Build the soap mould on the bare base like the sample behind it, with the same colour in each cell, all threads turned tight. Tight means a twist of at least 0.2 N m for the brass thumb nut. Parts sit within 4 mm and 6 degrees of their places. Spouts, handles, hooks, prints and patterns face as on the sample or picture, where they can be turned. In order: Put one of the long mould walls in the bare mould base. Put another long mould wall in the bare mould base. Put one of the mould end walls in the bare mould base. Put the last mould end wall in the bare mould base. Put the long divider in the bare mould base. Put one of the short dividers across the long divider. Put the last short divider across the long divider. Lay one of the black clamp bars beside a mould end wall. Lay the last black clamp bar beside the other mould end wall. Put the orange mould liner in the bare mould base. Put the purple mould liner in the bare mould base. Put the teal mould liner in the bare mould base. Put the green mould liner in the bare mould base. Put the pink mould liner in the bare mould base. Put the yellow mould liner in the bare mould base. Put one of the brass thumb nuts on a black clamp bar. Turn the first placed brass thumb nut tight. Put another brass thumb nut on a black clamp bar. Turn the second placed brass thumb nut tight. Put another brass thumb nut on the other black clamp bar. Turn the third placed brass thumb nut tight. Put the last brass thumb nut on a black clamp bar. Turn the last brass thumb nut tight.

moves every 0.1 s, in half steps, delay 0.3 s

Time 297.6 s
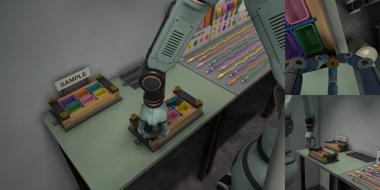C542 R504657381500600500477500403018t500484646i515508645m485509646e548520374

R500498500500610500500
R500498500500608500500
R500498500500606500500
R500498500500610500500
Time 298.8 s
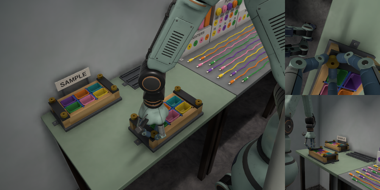C542 R504657381501600500457500590018t500484646i515508645m485509646e548520374

R502498501500608500500
R502498501500610500500t500529481i465482471m532478472
R502496501501610498500
R502496501501608498500
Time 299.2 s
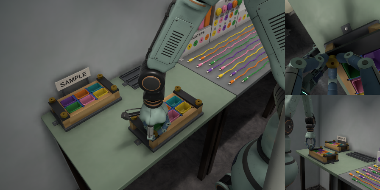C542 R504657381500600500536500593018t500483646i515508645m485509646e548520374

R502496501502596501500t500517491i479489487m520487487
R503496500502570501500t500502499i498498499m503499499
R501496498500544500500t500498500i502500500m499501500
R500498500t500497500i504502500m498502500
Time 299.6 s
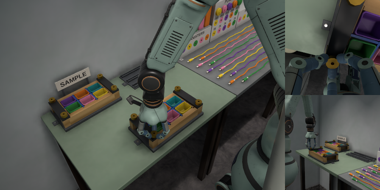C542 R504658381501600500593499537018t500483646i514509645m484508646e548520374

R500498500500504500500t500494500i505504500m495503500
Rt500493500i506504500m494504500
Rt500495500i504503500m496503500
Rt500497500i503502500m496502500
